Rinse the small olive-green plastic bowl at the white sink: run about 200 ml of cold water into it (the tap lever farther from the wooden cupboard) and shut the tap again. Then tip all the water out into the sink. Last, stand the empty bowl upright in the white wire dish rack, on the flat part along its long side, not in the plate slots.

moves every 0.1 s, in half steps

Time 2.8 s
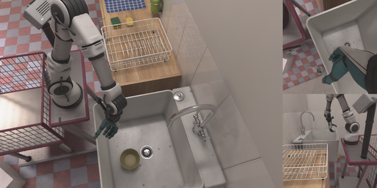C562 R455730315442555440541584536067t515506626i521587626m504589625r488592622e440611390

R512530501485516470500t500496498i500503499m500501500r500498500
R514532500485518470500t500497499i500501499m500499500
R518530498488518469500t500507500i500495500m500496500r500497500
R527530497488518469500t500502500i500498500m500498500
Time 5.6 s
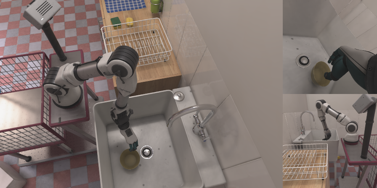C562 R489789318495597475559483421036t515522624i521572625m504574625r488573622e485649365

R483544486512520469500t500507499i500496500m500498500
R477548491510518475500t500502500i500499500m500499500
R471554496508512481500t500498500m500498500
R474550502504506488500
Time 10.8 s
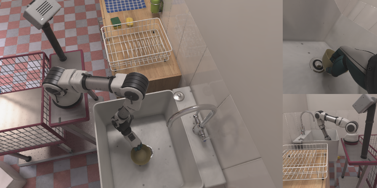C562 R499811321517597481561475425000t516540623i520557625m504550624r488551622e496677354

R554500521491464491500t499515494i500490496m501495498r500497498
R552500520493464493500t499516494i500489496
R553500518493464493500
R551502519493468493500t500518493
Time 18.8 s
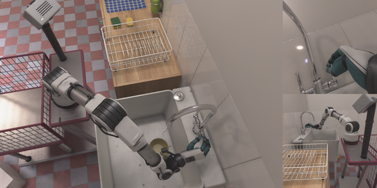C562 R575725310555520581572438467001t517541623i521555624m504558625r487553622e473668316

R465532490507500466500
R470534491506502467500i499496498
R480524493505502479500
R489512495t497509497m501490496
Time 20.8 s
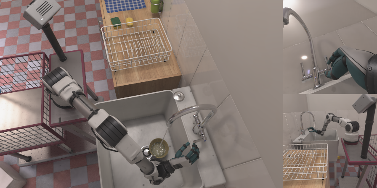C562 R565740307558504581556426463024t515528624i521567625m504567625r487567622e473686307

R485490538
R492484531
R497486518
hold
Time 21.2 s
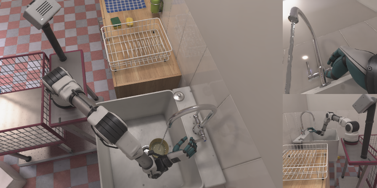C562 R563739313558504581556426463024t515528624i521566625m504567625r487567622e473682309

R497496500
hold
hold
hold
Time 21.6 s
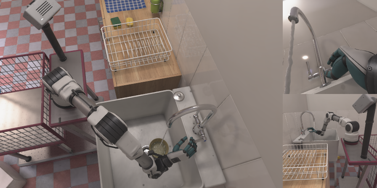C562 R563739313558504581556426463024t515528624i521566625m504567625r487567622e473682309

hold
hold
hold
hold
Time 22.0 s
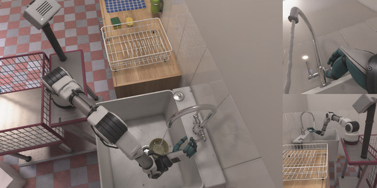C562 R563739313558504581556426463024t515528624i521566625m504567625r487567622e473682309

hold
hold
hold
hold
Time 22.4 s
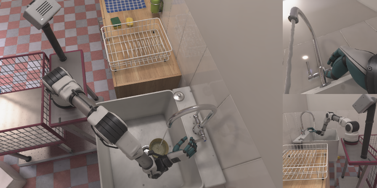C562 R563739313558504581556426463024t515528624i521566625m504567625r487567622e473682309

hold
hold
hold
R499492502499500502500
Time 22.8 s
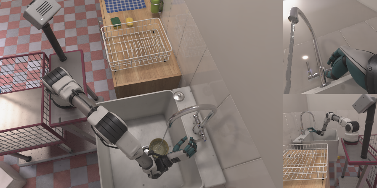C562 R563739313558504581556426463024t515528624i521566625m504567625r487567622e473682309

R509474501496500512500
R520454499494500525500
R524448505492500531500
R525452506491498533500
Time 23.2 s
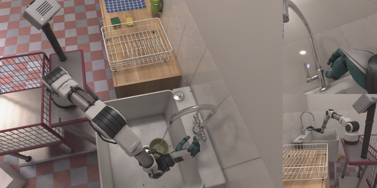C562 R566734312557513581565433465021t515527624i521565625m504561624r487567622e472671313

R527460510491498533500i500502500m500507502
R530464509492500531500i500501500m500509503
R534468511492500531500m500510503
R535472513492500531500m500512503
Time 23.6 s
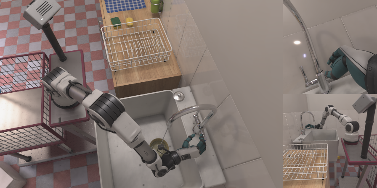C562 R572727313550533580581451469021t515528624i521567625m504561624r487567622e472659320

R531478512493500527500m500512503
R523486509495500518500m500512503
R513490509497498510500m500514504
Rm500517505
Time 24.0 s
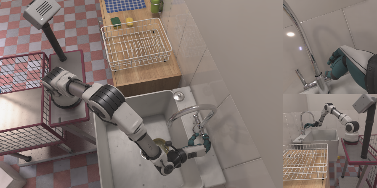C562 R576725313545543578588463469020t515528624i521566625m504559622r487567622e472654325

Rm500519505
R509496511m500521505
Rm500522506
R505498511498498499500t500499501i500503501m499525506r500501500
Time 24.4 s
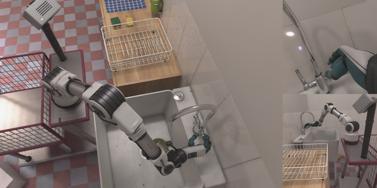C562 R576725313546543578588463469020t515528624i521565625m504560623r487567622e472654325

R484508508491498499500t500499500m499526505
R461522507481498499500t500497500i500504500m500525504r500503500
R437538499473500500500i500502500m500520502e491480509
R421548493468504500500t500497500m500506500
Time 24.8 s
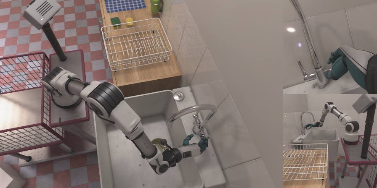C562 R569731313546552572587459473038t515525624i521569626m504587628r487570622e471651326

R412558499468510500500m500488498
R417562507468514500500t500501500m500500498r500503500
R419566514468516500500t501507499i500497499m500500498r500502500
R421568518470518501500t500499500i500501500m500492499r500501500
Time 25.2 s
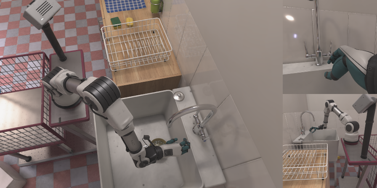C562 R553743313552565556585453475037t515524624i521570626m504582626r487571622e468646328

R423570519470518501500m500487499
R425568520470518501500t500496500i500502500m500495499
R428570522470518504500t500497500i500501499m500496499e528522512
R429576528470520504500i500501500m500498500e538536515
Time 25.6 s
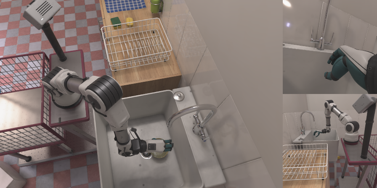C562 R535761316558576529581448474034t515523624i521570625m504575625r487572622e471648330

R438578532472518505500e546548515
R442582537471518506500
R448582542473518508500
R453582543474516509500
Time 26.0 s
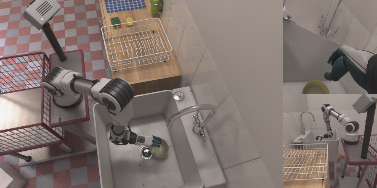C562 R523779322558581505579445474034t515522624i521571626m504572625r487572622e481660334

R456586542474516509500
R461586538477516508500
R477580525484512506500
R492572514490506503500
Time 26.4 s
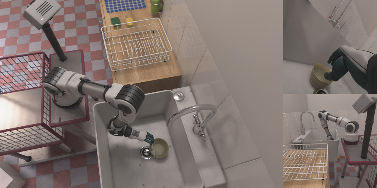C562 R515798329553584486580446474034t515522624i521571626m504572625r487572622e492679339

R504554505496502502500
R506532502
R502514501
hold
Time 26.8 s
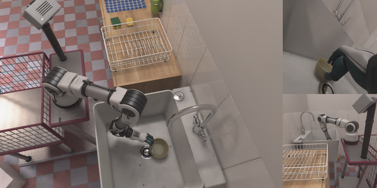C562 R516807329552584484580446474034t515522624i521571626m504572625r487572622e494688339

hold
hold
hold
R507516497i500499500r500497500
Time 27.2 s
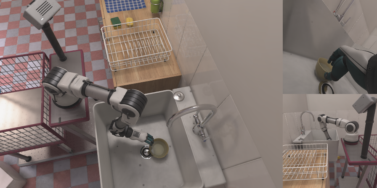C562 R516807329552584484580446474034t515522624i521571626m504572625r487572622e494688339

R514538498t500505499i500496499m500498499r500494500
R517546497t500504500i500494500m500495500r500495500
R517542497t500509500r500495500
R515534496t500502500i500496500m500496500r500495500
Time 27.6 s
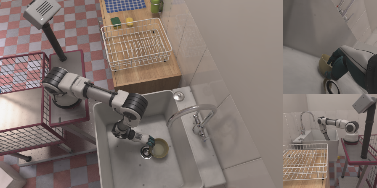C562 R520816328552584484580446474025t515527624i521566626m504568625r487566622e495697339

R511526498t500503501i500495500m500495500
R506512499t500501500i500498500m500498500r500498500
Rt501507499i500496499
R500496500t500503500i500499500m500498500
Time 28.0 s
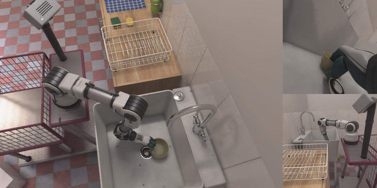C562 R522820328552584484580446474019t515530624i521563626m504564625r487562622e495700339

Rt500505499i500496499r500496500
Rt501512496i499491497m500495498r500495500
Rt502522491i499485495m500492497r500495500
Rt502521491r500497500
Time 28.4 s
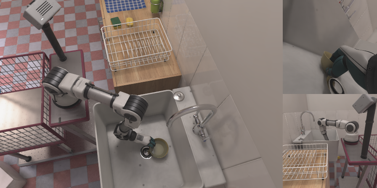C562 R522820328552584484580446474004t516539622i521557624m504559624r487558622e495700339

Rt501514495i500490497m500497499
Rt501515494i500488496m500498500r500498500
Rt501516493i499487495
Rt501517492i499486494m500496499r501495498
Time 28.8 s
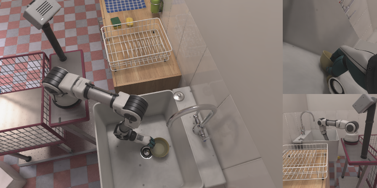C562 R522820328552584484580446474000t517542622i521557625m504556623r487557622e495700339

Rt501518492i499486495r501495498
hold
Rt501515494i500487496
R497484500t500511496i500490496m500499500r500498499
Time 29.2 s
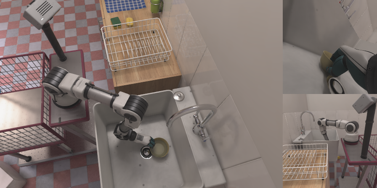C562 R522820328552584484580446474000t517541622i520557625m504555623r488555622e495700339

R497464500t500512496i500489496r500498499
R499448502497500500500m500498500
R500446500490498503500t500515495i499488496
R500452497484496506500t501517493i499487495m501497499r500497499
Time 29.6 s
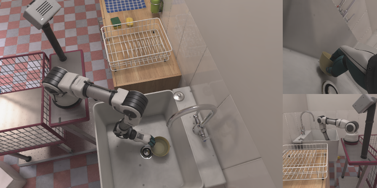C562 R522812328550584482581446476000t517540623i521557625m504555624r487555622e495691340

R500462493479494509500t501519491i499485494m501497498r500496498
R500470493474492513500t501520491m500496498
R501472491468492514500m500496498
R500474493465490515500
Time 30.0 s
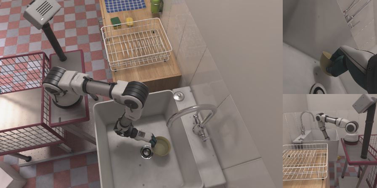C562 R522806325544584469587451490000t517541623i521556625m504554623r487555621e496683348

R500474490467490516500
R500476490468492514500
R501476491468492514500
R500476493467492516500
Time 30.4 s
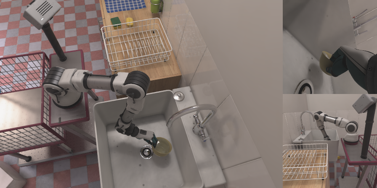C562 R522801322537579452592461507000t517541623i521556625m504554624r487556622e497678359

R500476493467492516500
R500476490468492514500
R499478492468492514500
R499478492468492514500
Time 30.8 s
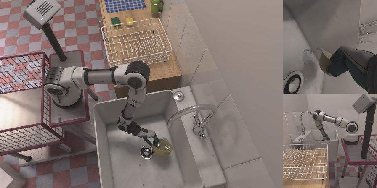C562 R522797320532570436595476521000t517541623i521555625m504554624r487557622e498676369

R500478493468490514500
R500476490467490516500
R499478492467492516500
R499478492468492514500
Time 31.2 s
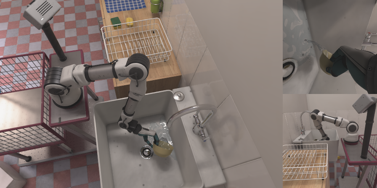C562 R522792317529557423595493531000t517541623i521555625m504554624r487556622e498675379

R500480490468492514500
R498480489468492514500
R500480490467490516500
R498478489467492516500
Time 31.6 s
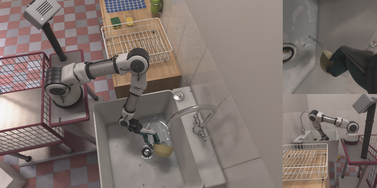C562 R522789314529543414593509536000t517541623i521555625m504554624r487556622e499677389

R498478489468492514500
R497480490468492514500
R498482489467492516500
R498480489467492516500
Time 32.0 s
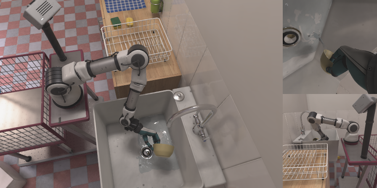C562 R522784311532522408587532537000t517541623i521555625m504554623r487555621e498681399

R498480489468490514500
R498480489468492514500
R498482489470492515500
R497482490475494512500t499514494i500490496m500499500r501498499
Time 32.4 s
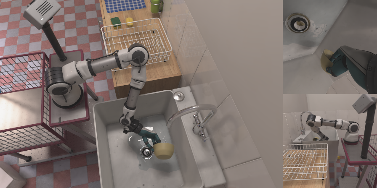C562 R523780308536505407580549534000t517541623i521555625m504554623r487555621e498687407

R496486492480494508500t499513495
R498490496487496505500
Ri499491496m500499499
R499494502
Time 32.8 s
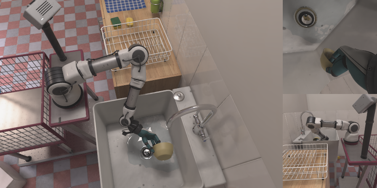C562 R523778307539497408577556530000t517540623i522555625m504554624r488556621e498691410

hold
R499496502500500500500t500516494i499491497m500498500r500498499
R496484512504498501500
R494462530514496500500
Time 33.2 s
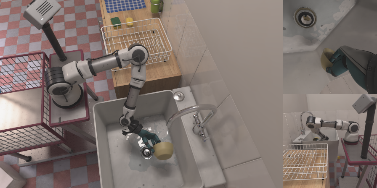C562 R523777308539498408576556532000t517541623i521555625m504554624r488556621e497689410

R491438547524494500500e473388493
R492420560532492500500t500516493i499489496m500497498e456352486
R494414564534490500500t500519492i499487495m500496498
R499412563537490499500t501521490i499486494
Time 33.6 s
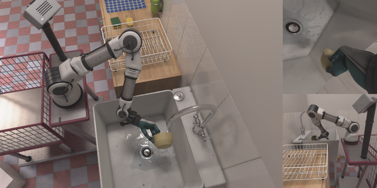C562 R521765318544514411574550545000t517541623i520555625m504554624r488556621e488661408

R507408563537490499500t501523489i500485494m500496498
R512408562537490499500m500495498
R514410566537490499500
R512416570537490499500
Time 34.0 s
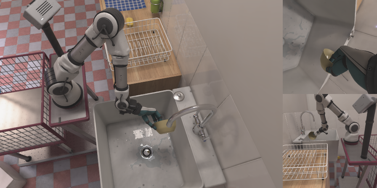C562 R524746334551540423570533563000t517541623i522555625m503554624r487556621e467630400

R512422580537490499500
R510434586536490498500
R511444596537490497500
R508454599537492497500
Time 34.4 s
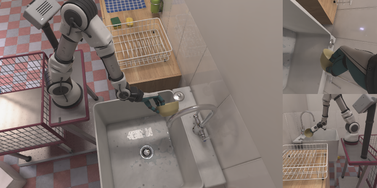C562 R527732353556558440565514574000t517541623i522555625m503554624r487556621e445613392

R507464601537494497500
R504466601537492497500
R502466604537492497500t500520491i498487495m501496498
R500468603535494495500t500522490i498485494m501495498
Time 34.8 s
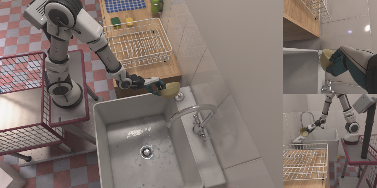C562 R528726375560570460562492578000t517541623i521555626m504554624r487556621e435609389

R499470602535492495500t500520491i499486494m501496498
R498470604537492497500t500517493i500487495r500498500
R494472601536492498500i499488495
R491474606536492498500t500520492i498487495
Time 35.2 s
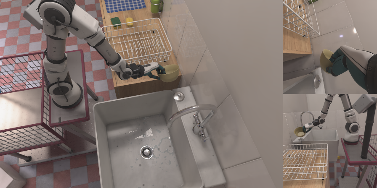C562 R529721395562576480558473577000t517541623i522555626m504554624r487557622e431607389

R486476603530492499500t500522490i498486494m500495498r501496499
R480480604528490502500t500523489i499484493m500494497
R472486602523488506500
R464492599517488507500
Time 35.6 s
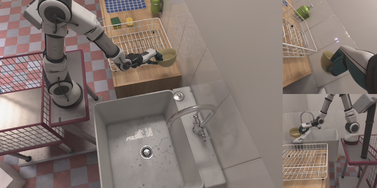C562 R525717421561579503553456572000t517542623i518555626m504554624r488554622e429607392

R457494599513488509500t499515493i502487495m500497498r500499500
R451496597512486511500
R447498595511486513500t499516493
R447498595511486513500t499516493i500489495
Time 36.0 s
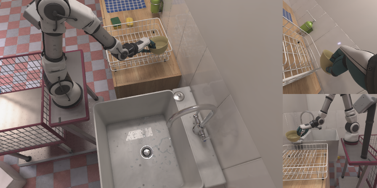C562 R514717442553583515550454573000t517541623i521555626m504554624r488555622e426606395

R450498595511486513500t499517493i499488495r500497499e494502523
R451498597512484514500t499516494i499489496e497504525
R454496600512484514500
R461496600511486513500t499517492i499488495
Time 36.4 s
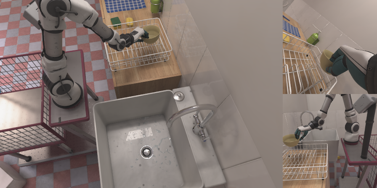C562 R504717463543586527547453575000t517541623i521555626m504554624r488555622e425607399

R464496599511486513500t499517492
R462494603512486514500t498516493
R466494593511486513500t499517493
R469496586510488510500t498516494
